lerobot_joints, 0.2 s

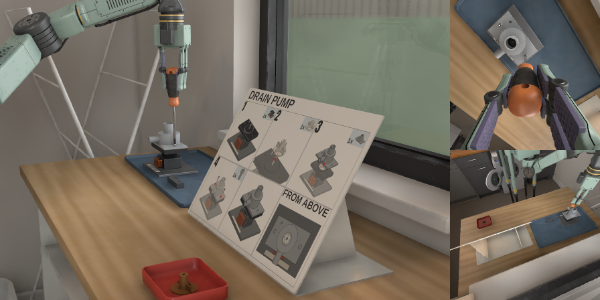R joints -44 119 77 76 64 108 -79, 755 -3 249, 1 0 -100, 62 -78 0, 31. Torso joints 619. Base. Camera -20 -1272 403, 58 78 -22, 80 -60 0
{"j1.pos": -43.6, "j2.pos": 118.6, "j3.pos": 76.6, "j4.pos": 76.3, "j5.pos": 64.5, "j6.pos": 108.0, "j7.pos": -78.7, "grip.pos": 25, "t1.pos": 619.5, "forward.pos": 0.0, "left.pos": 0.0, "turn_left.pos": 0.0}

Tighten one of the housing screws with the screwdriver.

{"j1.pos": -42.9, "j2.pos": 115.7, "j3.pos": 73.6, "j4.pos": 76.4, "j5.pos": 67.6, "j6.pos": 110.1, "j7.pos": -51.3, "grip.pos": 0, "t1.pos": 619.2, "forward.pos": 0.0, "left.pos": 0.0, "turn_left.pos": 0.0}
